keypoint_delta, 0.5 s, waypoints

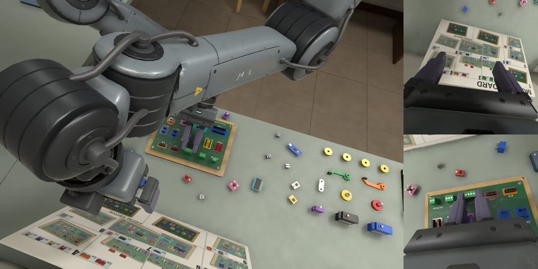R 19 665 294, -21 68 -71, -96 0 29, 21. L -93 378 92, 0 100 0, 96 0 -29, 94. Base. Camera 703, 7 89 45, 100 -8 0

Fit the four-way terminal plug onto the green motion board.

R499509500481503508521503496 L500500500 B500500500
